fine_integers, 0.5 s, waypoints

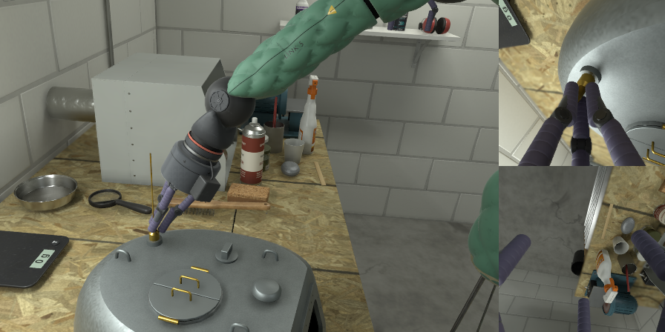R 495 7 468, 0 0 -100, 0 100 0, 102. L 467 728 185, 26 40 -88, -49 -73 -47, 10. Camera -78 1029 587, 66 -61 -42, -66 -75 6
49466,736,46784,-6,-31396,33,10194,46696,72809,18530,-25467,7740,-1923,990

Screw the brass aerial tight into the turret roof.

49482,676,46778,-13,-31407,17,10200,46474,72917,18495,-24195,11634,-2940,0
